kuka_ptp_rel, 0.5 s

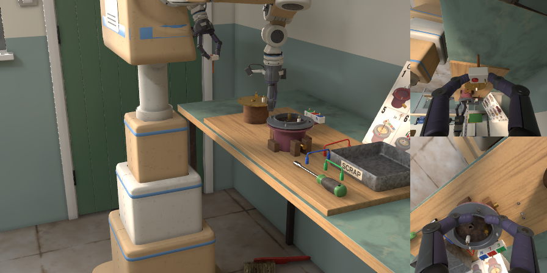R joints 90 41 -112 119 -71 -10 112, 310 -270 135, 0 0 -100, 58 81 0, 18, tips 0 -17 130, 0 17 130. L joints 84 71 -91 124 -59 6 -23, 331 269 218, 13 -46 -88, 97 26 0, 31, tips 0 24 146, 0 -23 146. Torso joints 626. Base. Camera -440 -1599 591, 34 88 -34, 93 -37 -1

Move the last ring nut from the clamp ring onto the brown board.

R: PTP_REL {A1 -1.16, A2 -1.50, A3 -3.26, A4 -2.60, A5 3.57, A6 -1.42, A7 -13.59}
R: GRIP(18.4)
L: PTP_REL {A1 0.05, A2 0.02, A3 0.02, A4 0.04, A5 -0.04, A6 0.03, A7 0.04}
L: GRIP(15.7)
